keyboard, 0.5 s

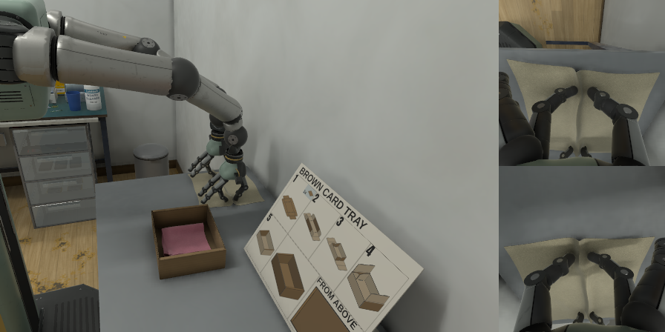R -16 652 1035, -2 100 0, -94 -2 -33, 18, tips 0 -19 144, 23 102 129, 0 16 146, -23 102 129. L -78 652 1213, -1 100 0, 95 1 33, 13, tips 0 17 144, 23 -102 129, 0 -14 146, -23 -102 129. Base. Camera 670, 3 45 89, 100 -8 0

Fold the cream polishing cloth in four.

R> x12 thumb 0 4 1 middle 0 -5 0 L> s1 x13 thumb 0 -4 1 middle 0 6 1
